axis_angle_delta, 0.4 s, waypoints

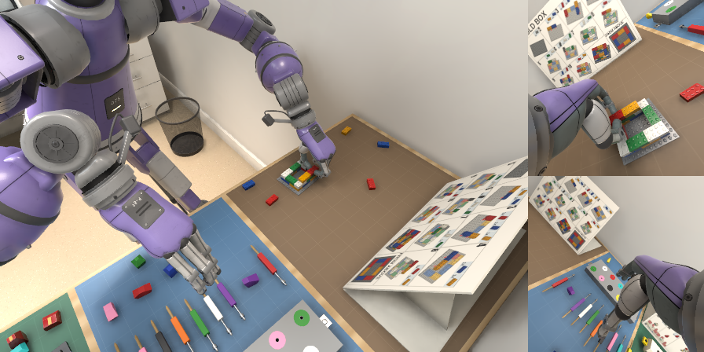R 419 -206 225, 0 0 -100, 100 0 0, 96, tips 15 -12 123, 21 106 124, 4 106 125, -13 107 122. L 455 217 23, 0 1 -100, -97 26 0, 4, tips 18 -32 107, 19 -59 109, 6 -44 63, -10 -43 56. Base. Camera 658 -331 655, -37 55 -75, 85 52 -4

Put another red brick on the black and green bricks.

right position: 0.0 0.0 0.0
left position: 0.0 0.0 0.2; rotation: 0.18 -0.98 -0.11 0.1; gripper: 0.0; thumb: 0.0 -0.6 -0.3; index: 0.1 0.7 -0.4; middle: 0.0 0.0 0.0; ring: 0.0 0.0 0.0
base: 0.0 0.0 0.0
